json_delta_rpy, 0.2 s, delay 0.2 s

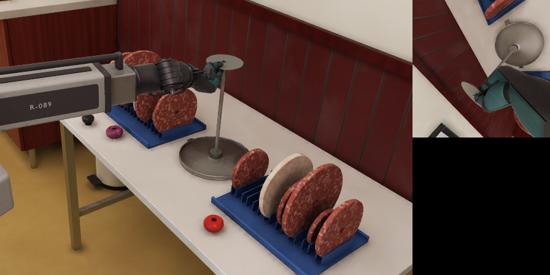R 740 -272 344, 95 5 31, 31 -18 -93, 0, tips 19 45 121, 20 60 122, 3 57 123, -12 54 119, -28 73 108. Base. Camera -418 -869 886, 76 40 -52, 51 -86 7

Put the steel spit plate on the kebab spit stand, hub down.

{"arm": {"position": {"x": 0.2, "y": -0.4, "z": -3.9}}}
